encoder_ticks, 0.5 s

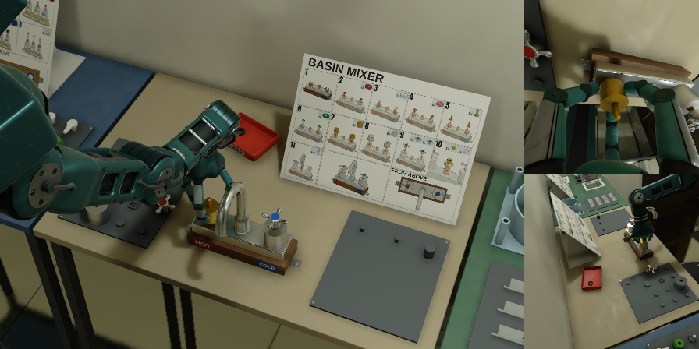R joints -5 40 38 28 -82 99, 544 57 92, -17 -22 -96, -8 -97 24, 43, tips 0 -30 152, 26 15 153, -26 15 153. Torso joints 838. Base. Camera -328 -642 1383, 58 37 -73, 54 -84 0
1996,2508,2486,2362,1111,3173,43,0,-30,152,26,15,153,-26,15,153,838,0,0,2048

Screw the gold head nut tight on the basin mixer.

1947,2513,2478,2191,874,2570,49,0,-32,152,29,17,153,-28,17,153,838,0,0,2048
